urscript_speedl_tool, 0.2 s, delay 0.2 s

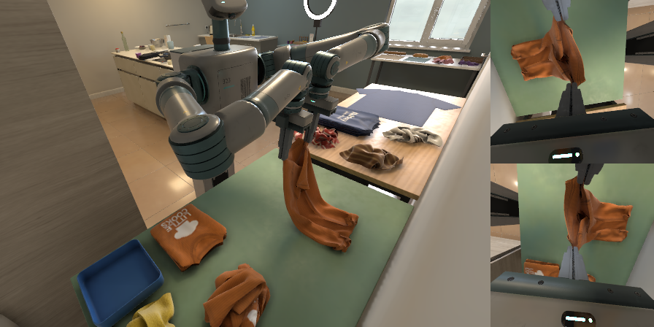R 112 412 632, -6 100 5, 72 8 -69, 2. L 221 412 744, -5 100 6, -72 -8 69, 2. Base. Camera 699, -2 57 82, 100 4 0

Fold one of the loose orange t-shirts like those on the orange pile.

speedl(in_tool([-0.003, 0.002, -0.140, 0.04, 0.00, 0.00]), a=5) # right
rq_move(255) # right
speedl(in_tool([-0.003, -0.002, -0.141, -0.05, -0.01, 0.00]), a=5) # left
rq_move(255) # left
set_base([0.000, 0.000, 0.00])
